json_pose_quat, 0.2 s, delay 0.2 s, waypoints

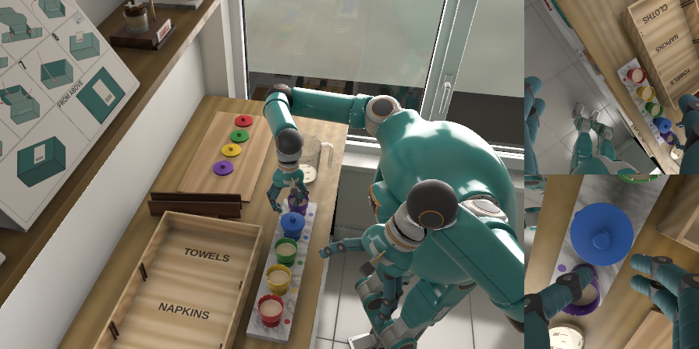R 393 -138 129, 2 2 -100, 100 -4 2, 35, tips 0 -26 145, 12 26 147, -12 26 146. L 440 368 439, 34 -17 -92, 40 -86 31, 126, tips 0 75 145, 12 -74 147, -12 -74 147. Base. Camera 722 814 1170, -19 -71 -67, -96 29 -3
{"right": {"position": [0.393, -0.138, 0.129], "rotation": [0.002, 0.722, 0.691, 0.014], "gripper": 0.035, "thumb": [0.000, -0.026, 0.145], "index": [0.012, 0.026, 0.147], "middle": [-0.012, 0.026, 0.146]}, "left": {"position": [0.440, 0.368, 0.439], "rotation": [0.126, 0.954, 0.229, 0.148], "gripper": 0.126, "thumb": [0.000, 0.075, 0.145], "index": [0.012, -0.074, 0.147], "middle": [-0.012, -0.074, 0.147]}, "base": [0.000, 0.000, 0.000]}

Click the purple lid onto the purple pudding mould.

{"right": {"position": [0.410, -0.188, 0.126], "rotation": [-0.002, 0.723, 0.691, 0.006], "gripper": 0.039, "thumb": [0.000, -0.028, 0.146], "index": [0.012, 0.028, 0.147], "middle": [-0.012, 0.028, 0.147]}, "left": {"position": [0.441, 0.367, 0.438], "rotation": [0.125, 0.954, 0.229, 0.147]}, "base": [-0.001, 0.000, 0.000]}
